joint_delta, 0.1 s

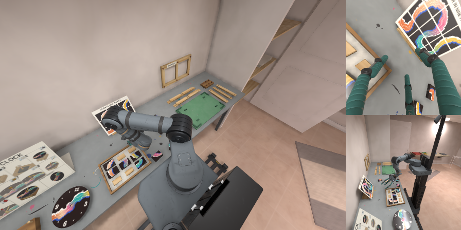R joints 34 -74 80 131 53 -91 134, 567 60 98, 75 7 -65, 65 6 76, 92. Torso joints 968. Base. Head -41 52. Camera -2 120 945, 47 -41 -78, -65 -76 0

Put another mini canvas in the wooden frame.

R571572499494397470436500 T501 B500500500 E501500
